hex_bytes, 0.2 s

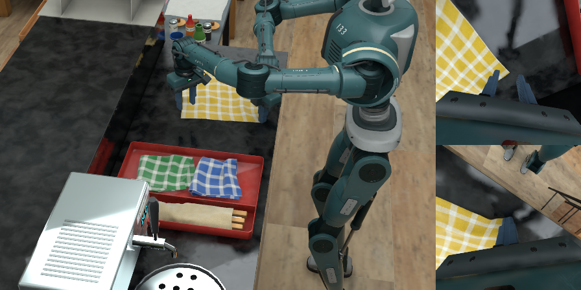R 160 1346 1619, -1 100 0, 60 1 -80, 0. L -88 1285 1621, -1 100 0, -81 -1 -59, 38. Base. Camera 1359, 1 67 74, 100 -1 0

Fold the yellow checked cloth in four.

7FF80B800800800800F6A7FA80380080E8067F9A81800800800
